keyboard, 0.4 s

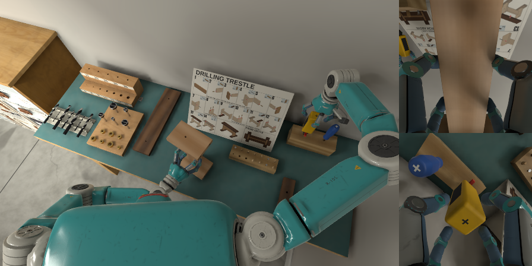R 397 804 447, 0 100 -1, -92 1 38, 60, tips 0 -37 123, 37 0 123, 0 36 123, -36 0 123. L -87 885 337, 59 0 81, -58 71 41, 79, tips 0 47 123, 45 0 122, 0 -45 122, -48 0 122. Base. Camera 1025, -6 90 44, 100 7 0

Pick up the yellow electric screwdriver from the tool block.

R> f39 L> x15
